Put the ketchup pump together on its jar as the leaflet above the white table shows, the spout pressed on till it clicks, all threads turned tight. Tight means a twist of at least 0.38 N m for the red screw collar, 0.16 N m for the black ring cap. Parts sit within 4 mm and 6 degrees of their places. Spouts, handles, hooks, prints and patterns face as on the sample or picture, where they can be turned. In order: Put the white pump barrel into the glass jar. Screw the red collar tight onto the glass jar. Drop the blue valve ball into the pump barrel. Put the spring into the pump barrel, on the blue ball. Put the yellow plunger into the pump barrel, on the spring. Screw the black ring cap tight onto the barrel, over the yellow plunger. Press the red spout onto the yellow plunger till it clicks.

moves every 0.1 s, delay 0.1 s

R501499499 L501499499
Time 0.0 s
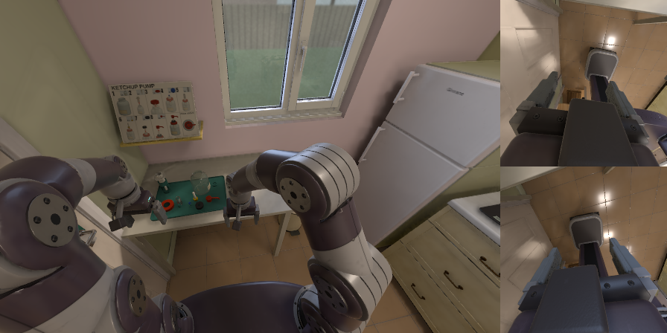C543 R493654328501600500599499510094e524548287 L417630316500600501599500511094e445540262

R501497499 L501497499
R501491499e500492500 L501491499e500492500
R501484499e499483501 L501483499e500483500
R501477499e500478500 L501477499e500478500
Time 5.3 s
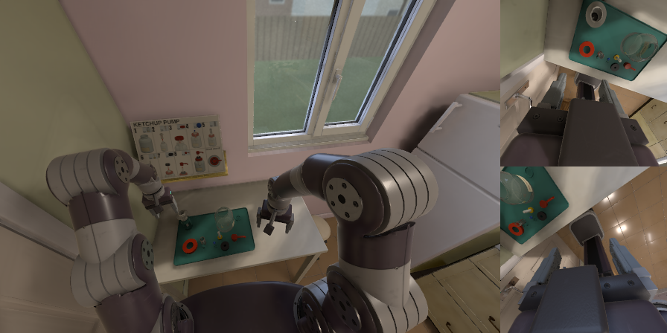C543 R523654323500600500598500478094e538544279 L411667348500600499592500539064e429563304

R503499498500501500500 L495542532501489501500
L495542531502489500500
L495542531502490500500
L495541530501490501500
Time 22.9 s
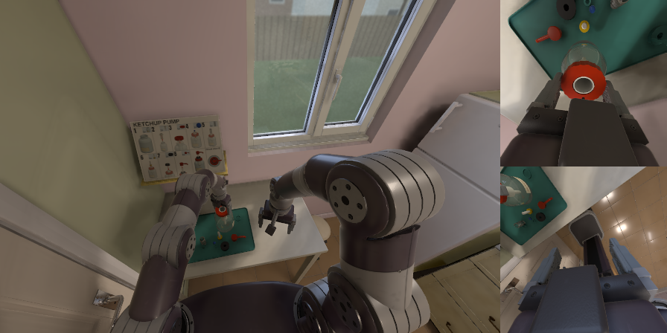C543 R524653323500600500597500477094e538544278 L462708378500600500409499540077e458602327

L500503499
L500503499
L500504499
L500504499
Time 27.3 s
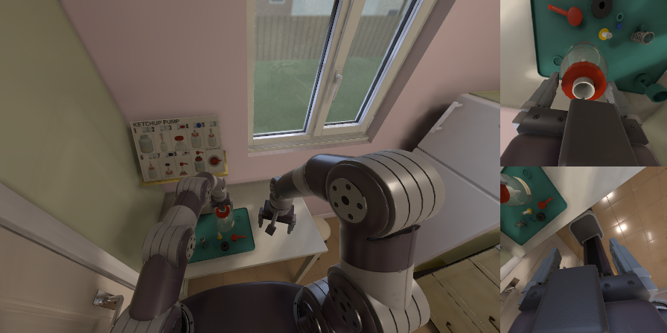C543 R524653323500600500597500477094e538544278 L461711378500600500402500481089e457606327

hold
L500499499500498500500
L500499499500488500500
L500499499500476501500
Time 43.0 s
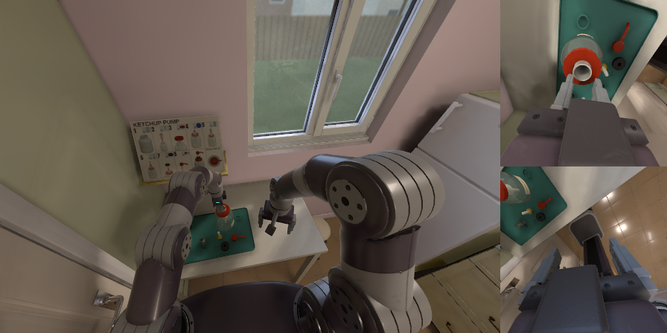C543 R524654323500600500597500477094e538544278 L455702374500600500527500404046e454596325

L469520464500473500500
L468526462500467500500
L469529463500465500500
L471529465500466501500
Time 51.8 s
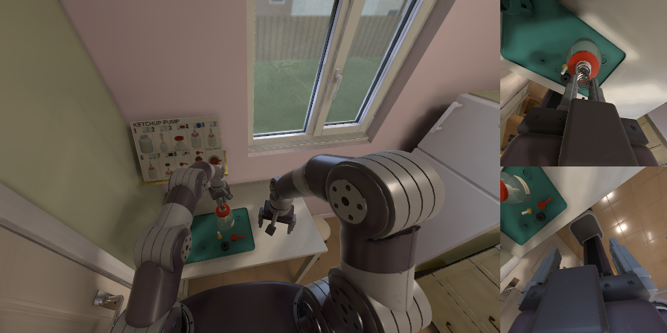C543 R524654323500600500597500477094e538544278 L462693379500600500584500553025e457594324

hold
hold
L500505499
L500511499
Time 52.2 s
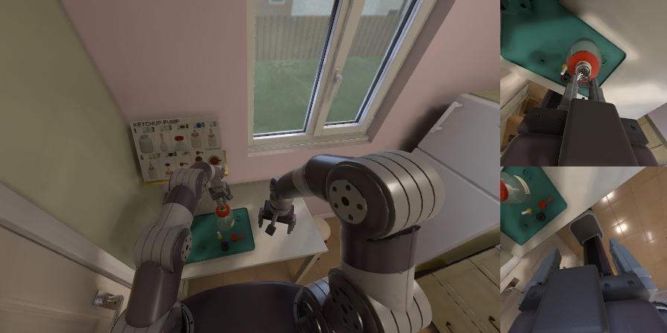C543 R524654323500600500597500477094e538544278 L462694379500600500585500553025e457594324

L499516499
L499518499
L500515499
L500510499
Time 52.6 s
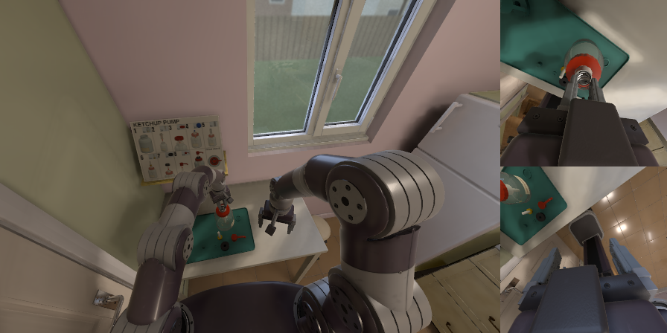C543 R524654323500600500597500477094e538544278 L461702379500600500584500553025e457600326

L500504499
L500502498500500500516
hold
hold
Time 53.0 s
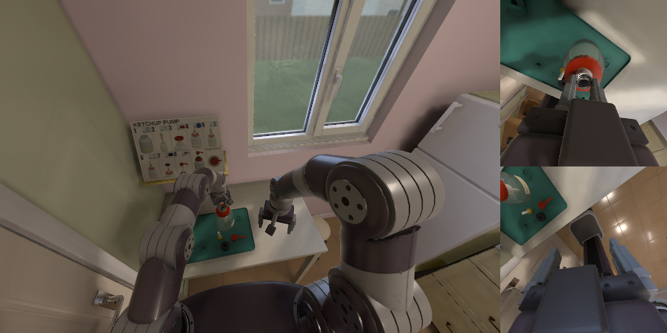C543 R524654323500600500597500477094e538544278 L461704379500600500584500553041e457601326

hold
hold
hold
L499493495
L497488488
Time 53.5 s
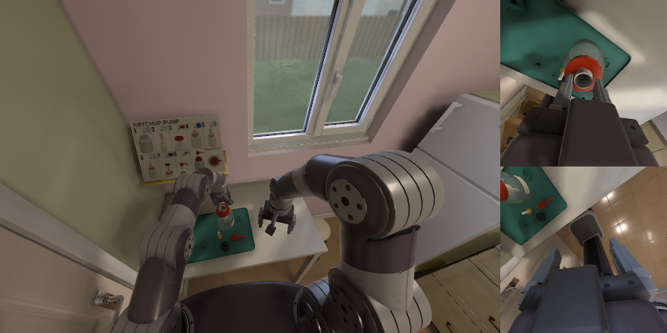C543 R524654323500600500597500477094e538544278 L461703378500600500585500553041e457600326

L493492472
L490504457500500500492
L490519455
L491532461
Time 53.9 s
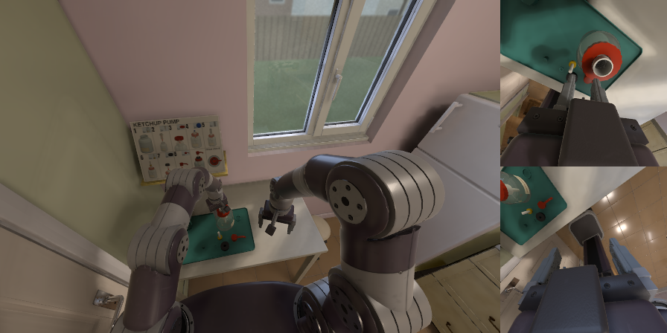C543 R524654323500600500597500477094e538544278 L458705364500600501584500554033e456592322

L494540474
L496541485
L498531493
L499518496500500499500
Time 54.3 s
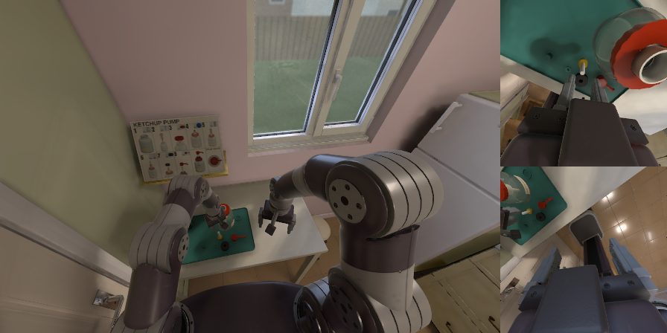C543 R524654323500600500597500477094e538544278 L456721356500600500585500553033e455602324

L500509498
L500504498
L500501499
hold
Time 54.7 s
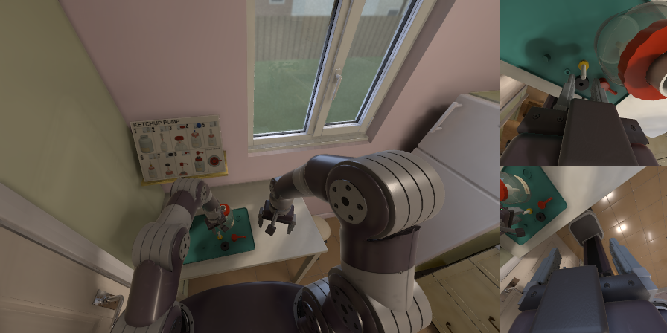C543 R524654323500600500597500477094e538544278 L456724356501600500585500553033e454604325

hold
hold
L500505499
L500512499
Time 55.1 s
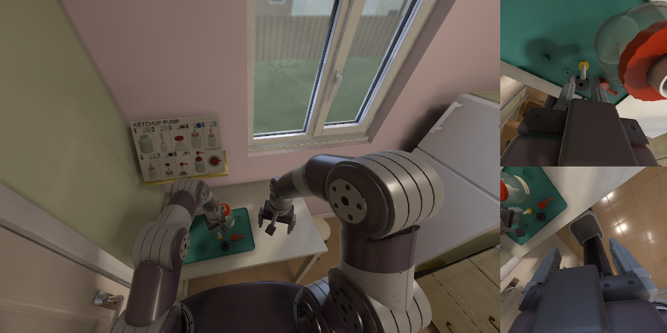C543 R524654323500600500597500477094e538544278 L456725356500600500585500553033e454605325

L500518499
L500519499
L500515499
L500509499
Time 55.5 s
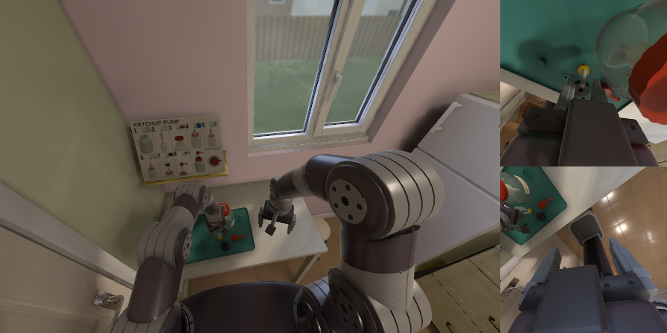C543 R524654323500600500597500477094e538544278 L456732356500600500585500553033e455612326

L500504499
L501502499500500501468
hold
hold
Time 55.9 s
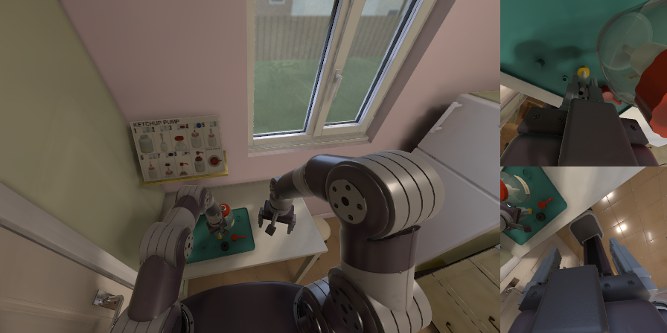C543 R524654323500600500597500477094e538544278 L456734356500600499585501553011e455614326

hold
L499498499
L499490499
L500479499501499500500
L501464501500494500500
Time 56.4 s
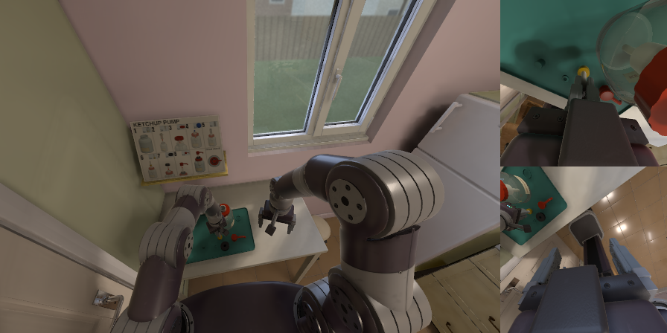C543 R524654323500600500597500477094e538544278 L456731356500600500584500554011e455610325

L501452502500488500500
L501446505499481500500
L502444507499476500500
L503445513499474500500
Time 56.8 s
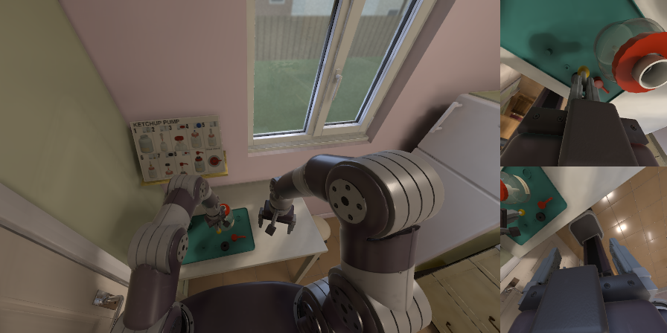C543 R524654323500600500597500477094e538544278 L456711358500600500571500570011e455592321

L505448519500473500500
L507454528499473500500
L508461535499474500500
L508476535500478500500
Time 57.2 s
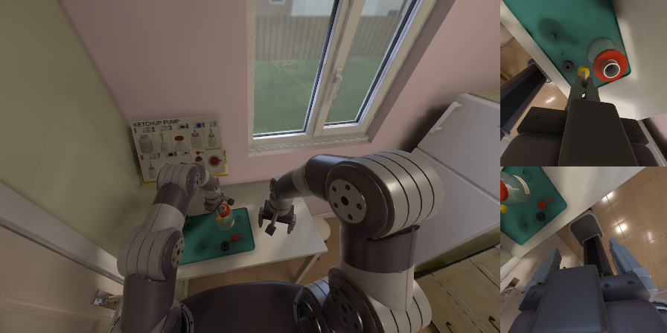C543 R524654323500600500597500477094e538544279 L459690368500600500539500592011e456584320

L508489531501482500500
L505502520501487500500
L502508508501492500500
L501508501501496500500
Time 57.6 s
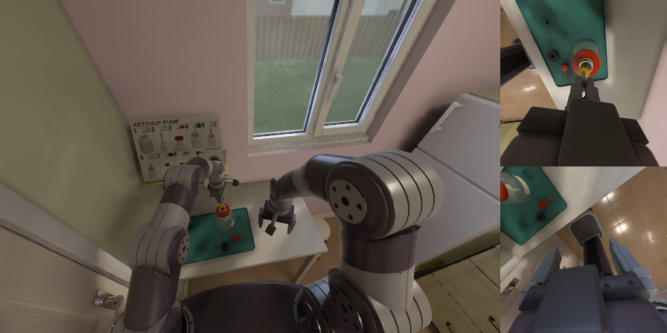C543 R524654323500600500597500477094e538544278 L461687379500600500516500599011e457590323

L500504499500498500500
L500501499500499500500
hold
hold
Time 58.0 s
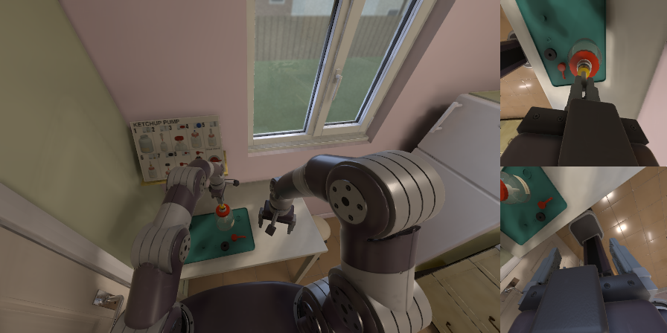C543 R524654323500600500597500477094e538544278 L461689379500600500513500599011e457591323

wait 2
L500501499
L500503500
L500504500
L500504499
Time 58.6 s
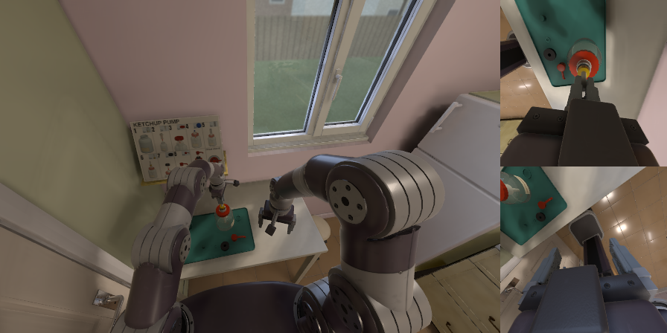C543 R524654323500600500597500477094e538544278 L461690379500600500513500599011e457592324

L500504499
L500505499
L500505499
L500505499
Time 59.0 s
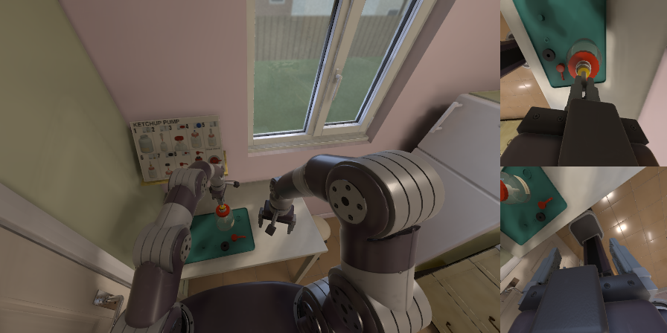C543 R524654323500600500597500477094e538544278 L461692379500600500513500599011e457593324

L500506499
L500506499
L500507499
L500507499
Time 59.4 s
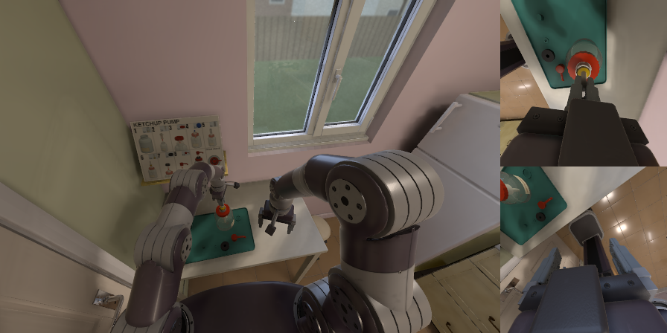C543 R524654323500600500597500477094e538544279 L461695380500600500513500599011e457596325

L500507499
L500507499
L500507499
L500508499
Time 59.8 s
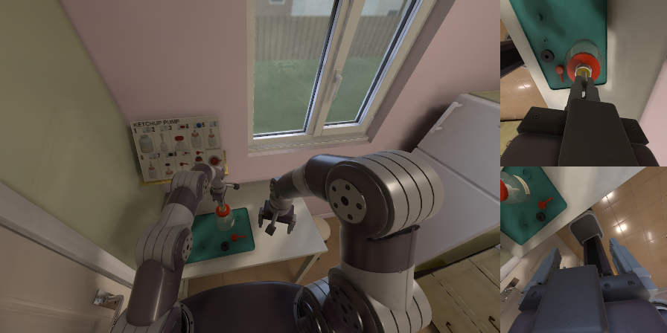C543 R524654323500600500597500477094e538544279 L461696380500600500513500599011e457597326

L500499499
hold
hold
hold
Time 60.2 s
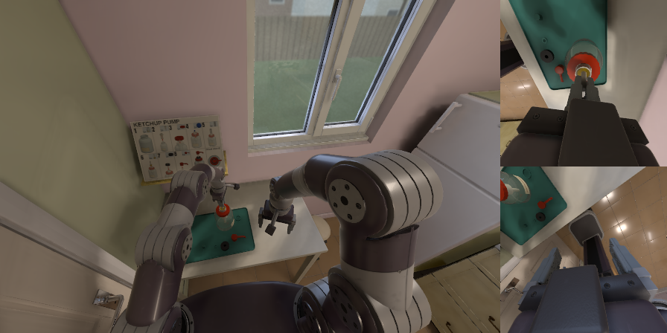C543 R524654323500600500597500477094e538544279 L461696380500600500513500599011e457596325

hold
hold
L500499499500500500524
hold
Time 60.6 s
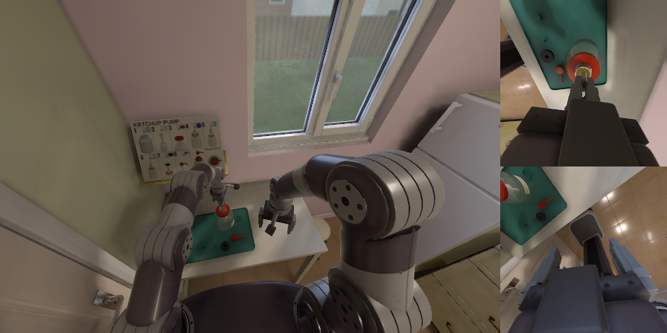C543 R524654323500600500597500477094e538544278 L461696380500600500513500599011e457596325

hold
hold
L500496498
L500489498
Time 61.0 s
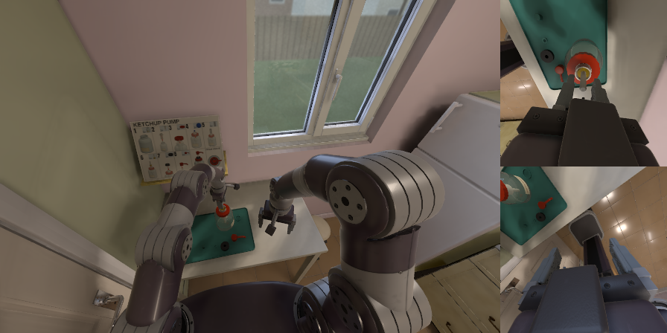C543 R524654323500600500597500477094e538544278 L461696379500600500513500599035e457596325

L500480494500498500500
L501473486500492500500
L502475474500486500531
L503490461500480500500
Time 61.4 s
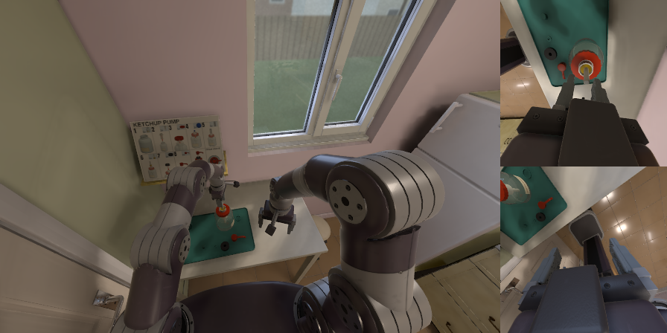C543 R524654323500600500597500477094e538544278 L462688375500600500505500600035e457585320

L504507454500476500500
L504521454499474500500
L504531459499474500500
L503539466500474500500
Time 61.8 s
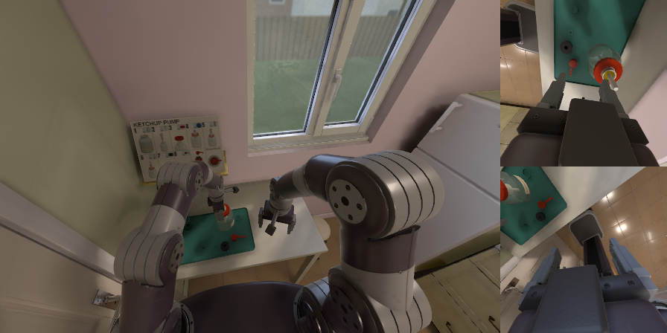C543 R524654323500600500597500477094e538544279 L463693358500600500470500595066e459581316

L502544473500474500500
L501548478500473500500
L501549484500474500500
L501550488500476500500
